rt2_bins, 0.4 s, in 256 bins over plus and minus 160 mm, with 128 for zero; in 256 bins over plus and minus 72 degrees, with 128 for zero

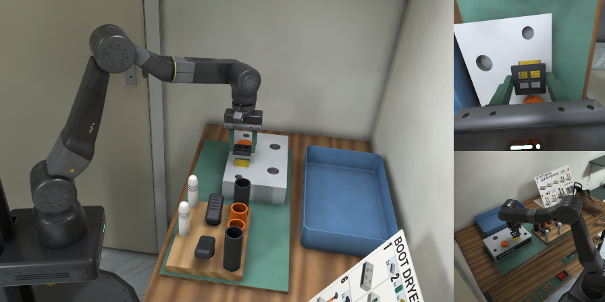R 614 84 937, 3 -6 -100, -97 25 -5, 55. Base. Camera 394 -1035 1673, 13 82 -55, 99 -12 5

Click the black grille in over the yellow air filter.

0 128 130 114 128 128 128 148 128 128 128
